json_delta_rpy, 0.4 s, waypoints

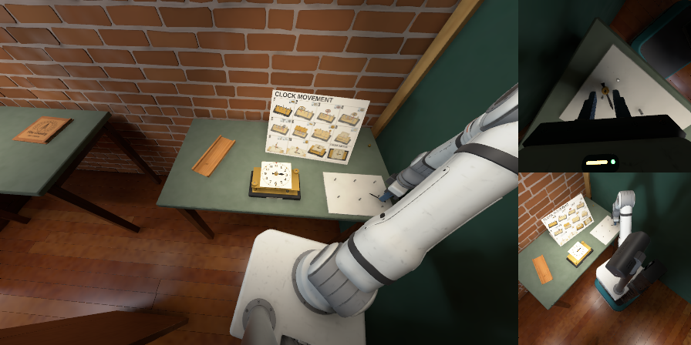R 447 -261 41, 0 0 -100, -81 59 0, 30. Base. Camera -8 169 708, 53 15 -83, 27 -96 0

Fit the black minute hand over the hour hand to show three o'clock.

{"arm": {"position": {"x": -1.0, "y": -0.3, "z": -19.9}, "rotation": {"roll": 0.0, "pitch": 0.0, "yaw": -0.1}}}
